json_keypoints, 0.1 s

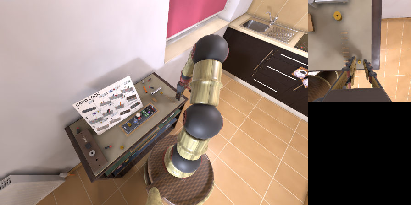R 448 -336 57, 0 1 -100, 22 -97 -1, 25. Base. Camera 38 153 902, 47 -26 -84, -49 -87 0
{"arm": {"points": [448.4, -336.8, 176.7, 443.2, -314.0, 56.9, 453.2, -357.7, 56.5]}, "base": [0.0, 0.0, 0.000]}

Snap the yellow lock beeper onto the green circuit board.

{"arm": {"points": [449.0, -337.0, 176.5, 443.8, -314.5, 56.6, 453.8, -358.1, 56.3]}, "base": [0.0, 0.1, 0.000]}
